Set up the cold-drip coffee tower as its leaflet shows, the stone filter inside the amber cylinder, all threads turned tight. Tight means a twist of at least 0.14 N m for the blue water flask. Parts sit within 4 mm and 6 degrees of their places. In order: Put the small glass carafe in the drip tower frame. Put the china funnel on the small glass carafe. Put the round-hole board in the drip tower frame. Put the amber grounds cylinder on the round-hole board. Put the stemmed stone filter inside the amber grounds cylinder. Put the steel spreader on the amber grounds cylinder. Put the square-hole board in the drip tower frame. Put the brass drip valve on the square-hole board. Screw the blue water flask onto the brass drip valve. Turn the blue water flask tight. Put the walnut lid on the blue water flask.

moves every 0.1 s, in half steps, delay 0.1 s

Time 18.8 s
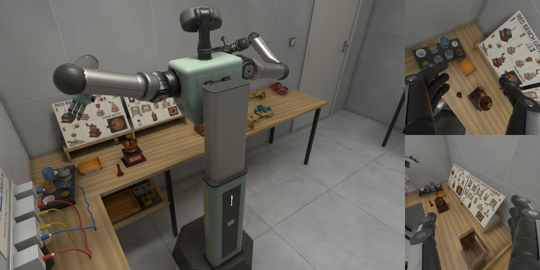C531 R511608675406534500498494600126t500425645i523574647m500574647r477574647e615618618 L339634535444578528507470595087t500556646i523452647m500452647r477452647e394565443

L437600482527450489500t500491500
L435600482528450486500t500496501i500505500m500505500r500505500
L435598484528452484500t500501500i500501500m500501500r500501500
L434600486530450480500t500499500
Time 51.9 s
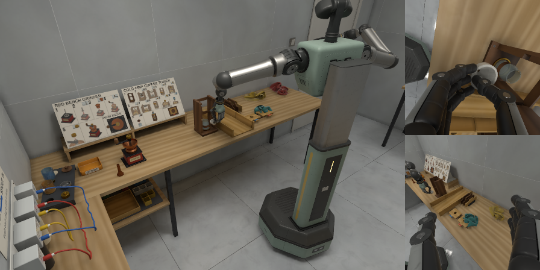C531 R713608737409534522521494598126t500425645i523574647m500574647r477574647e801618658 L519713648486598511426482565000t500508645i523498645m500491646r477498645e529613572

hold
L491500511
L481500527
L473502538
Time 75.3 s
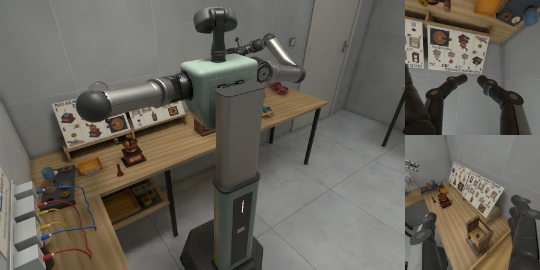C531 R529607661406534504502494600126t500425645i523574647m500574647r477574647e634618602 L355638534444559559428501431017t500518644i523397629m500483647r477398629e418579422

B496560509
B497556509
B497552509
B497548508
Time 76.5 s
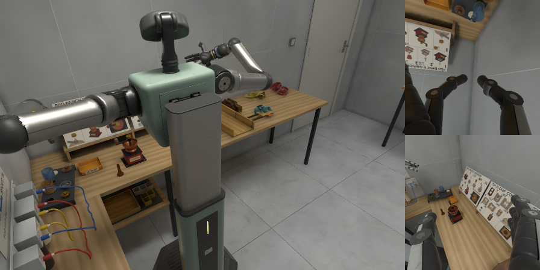C531 R475607631406534498496494600126t500425645i523574647m500574647r477574647e582618577 L309638493441558556432501427017t500518644i523397629m500483647r477398629e377579384

hold
hold
hold
hold
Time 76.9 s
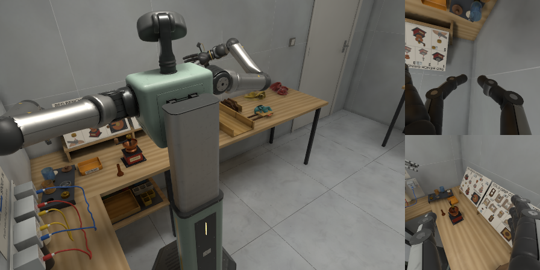C531 R474608630406534498496494600126t500425645i523574647m500574647r477574647e579618576 L308638491441558555432501427017t500518644i523397629m500483647r477398629e375579382

hold
hold
hold
B506498501
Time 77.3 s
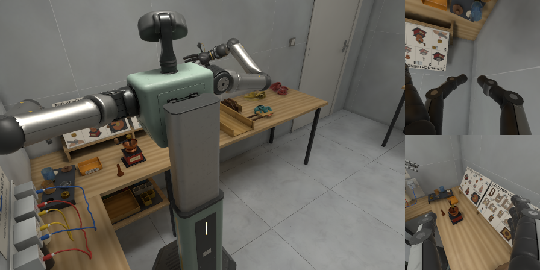C531 R474608630406534498496494600126t500425645i523574647m500574647r477574647e579618576 L308638492441558555432501426017t500518644i523397629m500483647r477398629e375579382

B518494502
B531491503
B538489504
B536489504
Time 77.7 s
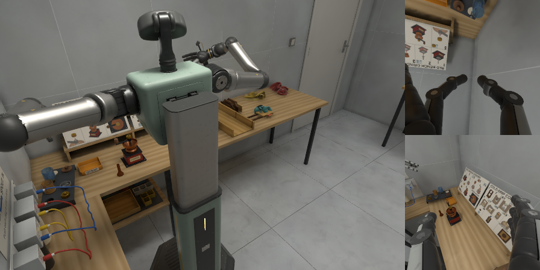C531 R471607637406534498495493600126t500425645i523574647m500574647r477574647e576618583 L306637498440558555433501426017t500518644i523397629m500483647r477398629e374579388

B526492503
hold
hold
hold
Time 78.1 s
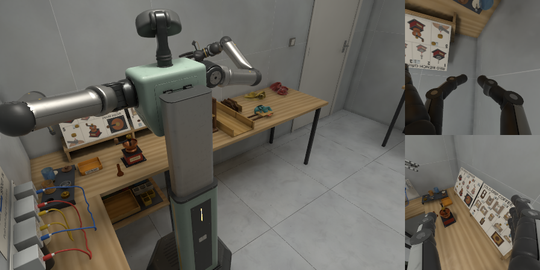C531 R466609650406534496494495600126t500425645i523574647m500574647r477574647e572618595 L302638510440559554433500426017t500518644i523397629m500483647r477398629e372579398

hold
hold
hold
hold
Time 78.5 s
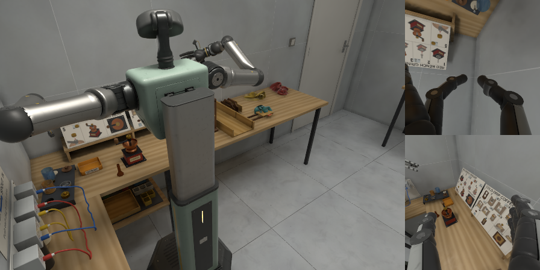C531 R467607647406534497494494600126t500425645i523574647m500574647r477574647e572618595 L303638506440558555433501426017t500518644i523397629m500483647r477398629e371579398

hold
hold
hold
L496524499492504497500
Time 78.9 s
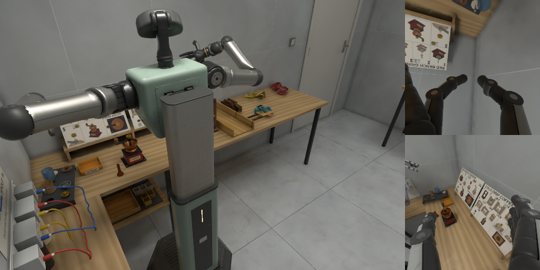C531 R467608647406534497494494600126t500425645i523574647m500574647r477574647e572618595 L303638507440558554433501426017t500518644i523397629m500483647r477398629e371579398

L488552504479510495500
L483582506467516492500
L480602505460520489500
L480614505456522485500
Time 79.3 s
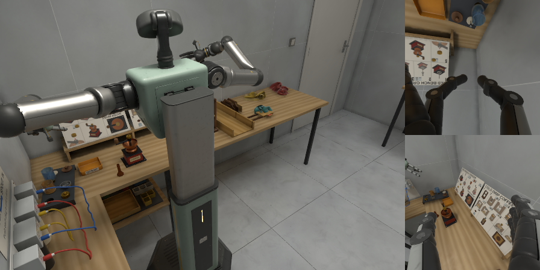C531 R467608648406534497494494600126t500425645i523574647m500574647r477574647e572618595 L300651508447570548427491433017t500518644i523397629m500483647r477398629e363579403

L482618502456524483500
L482620500455526482500
L482620498457526479500
L481622494459526477500
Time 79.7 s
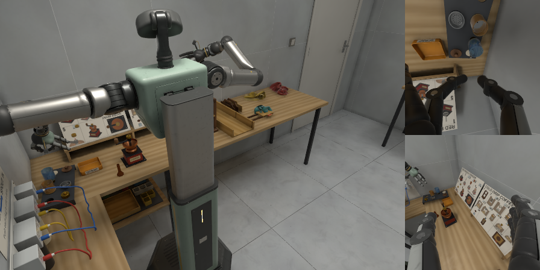C531 R466608647406534497494494600126t500425645i523574647m500574647r477574647e572618595 L296678508465589530414482452017t500518644i523397629m500483647r477398629e345587418

L480618488461526477500
L481610480465526476500
L485596474469524478500
L489574475476518483500
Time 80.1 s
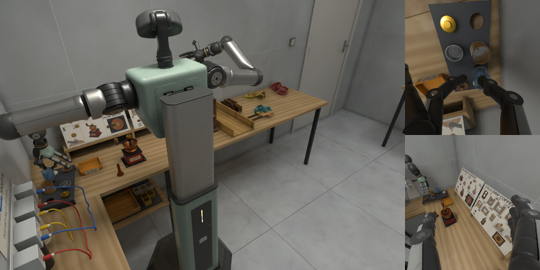C531 R466608648406534497494494600126t500425645i523574647m500574647r477574647e572618595 L292704505486599508404488475017t500518644i523397629m500483647r477398629e333602436

L494546483484510488500e486528548
L499520490493504495500
hold
L502498498
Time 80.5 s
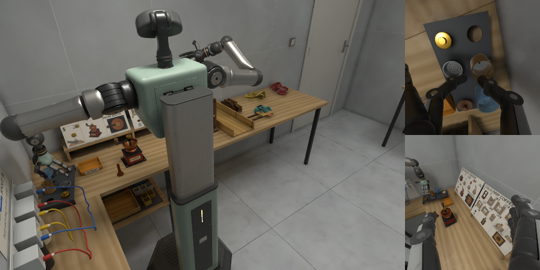C531 R466608648406534497494494600126t500425645i523574647m500574647r477574647e572618595 L291713502494600499402494483017t500518644i523397629m500483647r477398629e330609446

hold
hold
hold
L498498500
L498498500
